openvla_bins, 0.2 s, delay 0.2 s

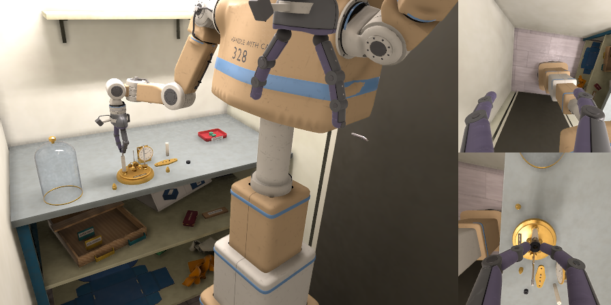R -418 -17 1338, -3 91 42, -62 -35 70, 14, tips 0 -15 145, 0 16 146. L 91 -70 481, -3 90 43, -65 -35 68, 126, tips 0 75 146, 0 -74 147. Base. Camera 1507, 4 -90 -43

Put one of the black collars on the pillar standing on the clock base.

128 132 130 128 128 128 1 128 128 128 128 128 128 128 128 128 128 128 128 255 128 128 128 128 128 128 128 128 128
